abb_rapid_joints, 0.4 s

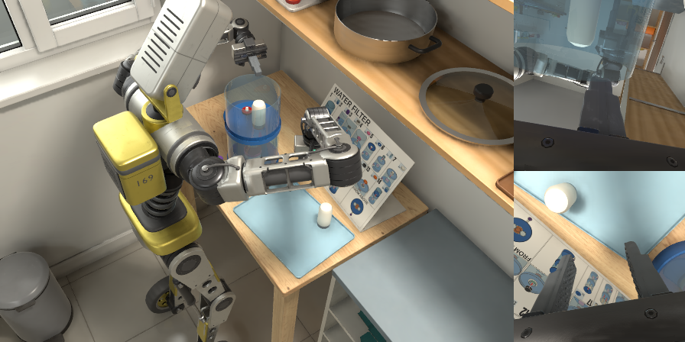R joints 106 37 -119 107 -83 68 11, 418 -151 971, 0 0 -100, -81 58 0, 52. L joints 59 51 -57 70 151 -93 -90, 454 194 1101, -27 -95 -15, 96 -28 1, 0. Torso joints 475. Base. Camera -286 -911 2134, 36 55 -75, 83 -56 0
T_ROB_R: MoveAbsJ [105.8,36.7,-119.5,107.2,-82.8,67.6,11.4], vmax, fine, tool0;
T_ROB_R: g_MoveTo 52.1;
T_ROB_L: MoveAbsJ [58.9,50.7,-56.7,70.3,150.6,-92.6,-90.2], vmax, fine, tool0;
T_ROB_L: g_MoveTo 0.0;
Set_torso [475.0];
Set_base [0.0,0.0,0.0];

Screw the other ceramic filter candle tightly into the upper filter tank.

T_ROB_R: MoveAbsJ [98.1,42.6,-123.9,101.8,-89.8,61.2,-18.9], vmax, fine, tool0;
T_ROB_L: MoveAbsJ [58.8,50.5,-57.4,69.8,149.5,-92.7,-90.2], vmax, fine, tool0;
Set_base [0.1,0.0,0.0];
